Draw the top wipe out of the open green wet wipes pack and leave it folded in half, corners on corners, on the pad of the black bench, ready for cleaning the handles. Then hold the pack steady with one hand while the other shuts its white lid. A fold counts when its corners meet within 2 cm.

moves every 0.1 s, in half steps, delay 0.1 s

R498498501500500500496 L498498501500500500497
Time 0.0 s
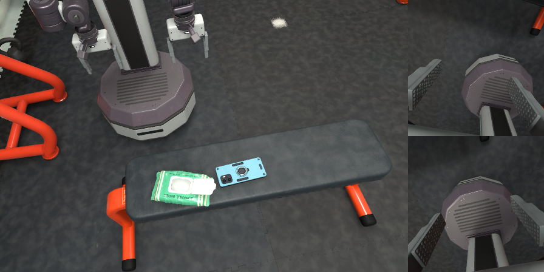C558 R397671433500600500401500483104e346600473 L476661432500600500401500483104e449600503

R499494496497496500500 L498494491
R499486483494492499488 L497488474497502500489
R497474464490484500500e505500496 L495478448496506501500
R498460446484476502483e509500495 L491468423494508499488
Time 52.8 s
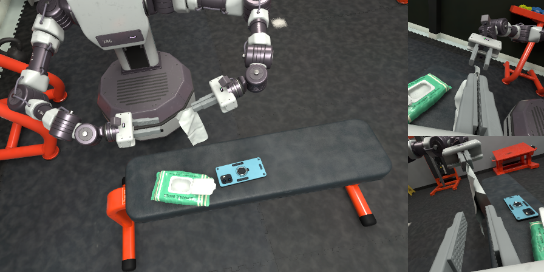C558 R454680376597511521521501402030e332673401 L475668380408521467466500594002e535641474

hold
hold
hold
hold
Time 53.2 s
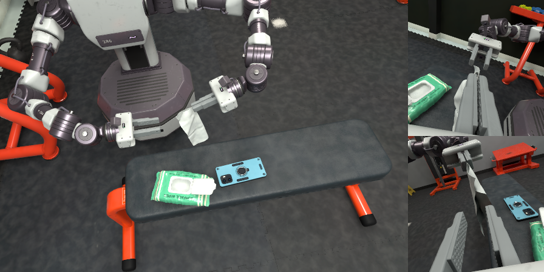C558 R454680376597511521521501402030e332673401 L475668380408521467466500594002e535641474

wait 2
R516488500498498507500
R534474501495498516497
R552462505494496522500
R555462505494496525496
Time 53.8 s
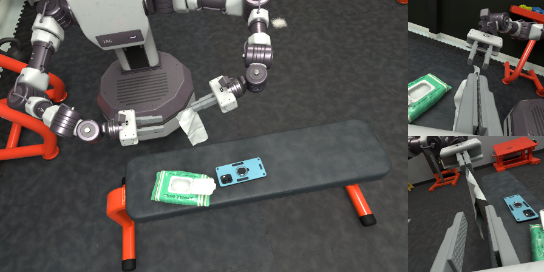C558 R458677376596518522522500402027e336669399 L475668380408521467466500594002e535641474

R552472505494496522500
R543484507495498514500
R537498509498500507500
R532504508
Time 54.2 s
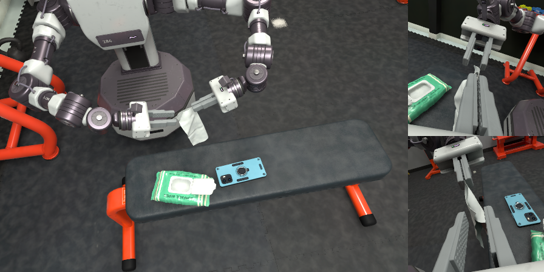C558 R469673377592531523524500403025e348656395 L475668380408521467466500594002e535641474

R521506507500500500500
hold
hold
R497498502500500500487
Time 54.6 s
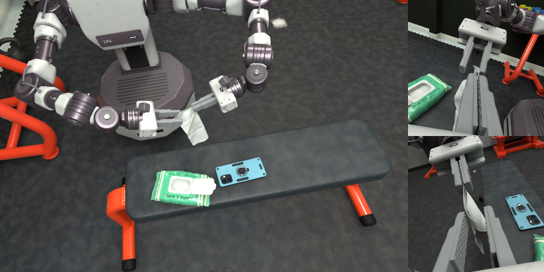C558 R473674378592531523524500403025e353656396 L475668380408521467466500594002e535641474

hold
hold
hold
R498498501500500500494
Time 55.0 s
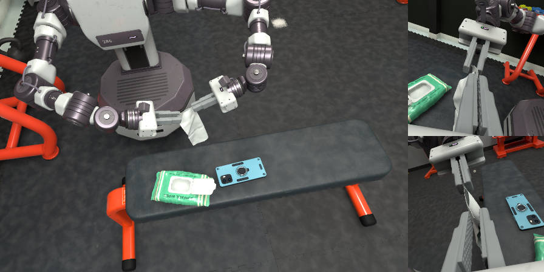C558 R472674378592531523524501403012e352656396 L475668380408521467466500594002e535641474

R498498501500500500494
hold
hold
hold
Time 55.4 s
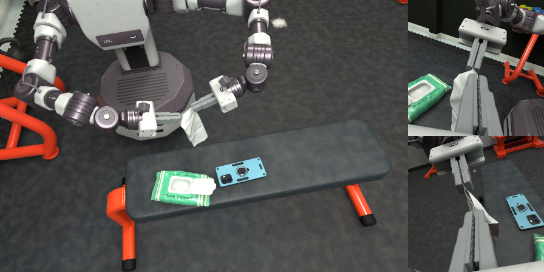C558 R472674378592532523524501403002e352656396 L475668380408521467466500594002e535641474

hold
hold
hold
hold
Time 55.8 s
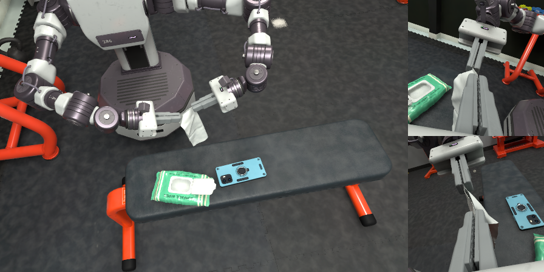C558 R472674378592532523524501403002e352656396 L475668380408521467466500594002e535641474

hold
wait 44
R498498501499502498500
R496498508499508498500
R495498516500516500500
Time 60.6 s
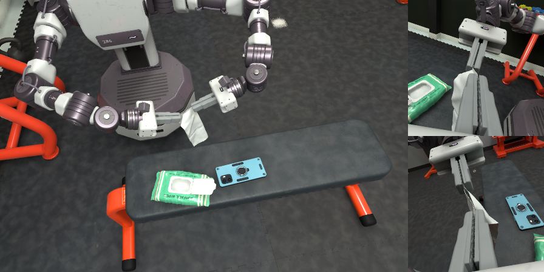C558 R472674378592531523524500403002e352656396 L475668380408521467466500594002e535641474

R494498522500522500500
R497498525500526500500
R498500527500528500500
R502498529500530500500
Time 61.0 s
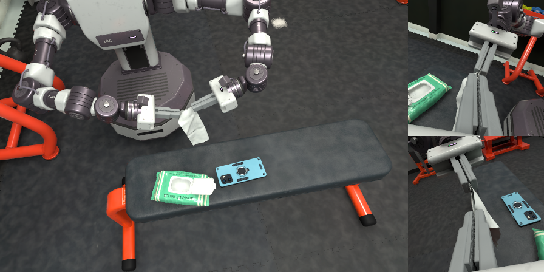C558 R472674382594532510510500401002e346662396 L475668380408521467466500594002e535641474

R503500523500526500500
R504498518500520500500
R501500512
R501498507499504498500
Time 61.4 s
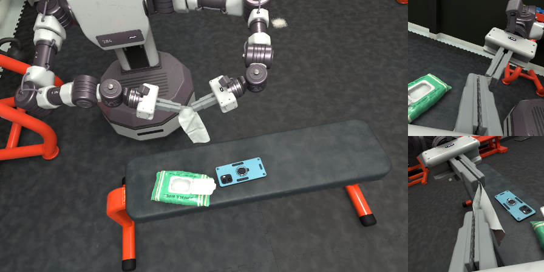C558 R473674386594532492492500400002e345666397 L475668380408521467466500594002e535641474

hold
hold
hold
hold
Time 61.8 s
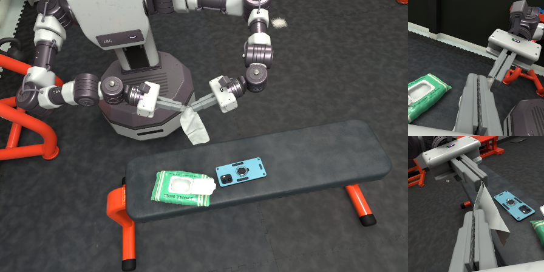C558 R473674387595531491490500400002e345667398 L475668380408521467466500594002e535641474

hold
hold
hold
hold
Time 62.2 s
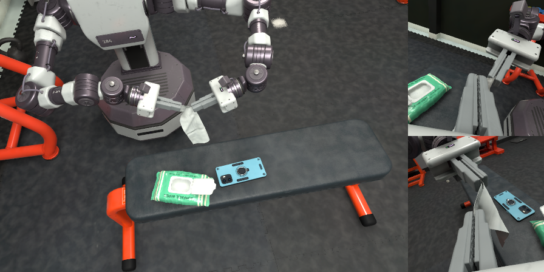C558 R473674387595531491490500400002e345667398 L475668380408521467466500594002e535641474

hold
hold
hold
hold
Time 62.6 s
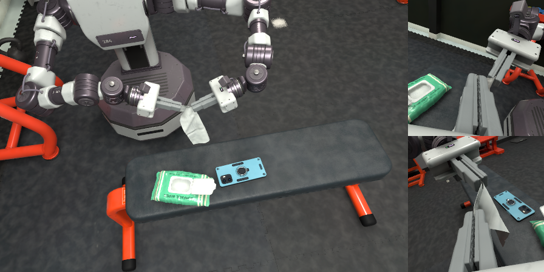C558 R473674387595531491490500400002e345667398 L475668380408521467466500594002e535641474

hold
R496498495500492500500
R495498487500484500500e499482496
R492496476500476500500
R492496473500470500500
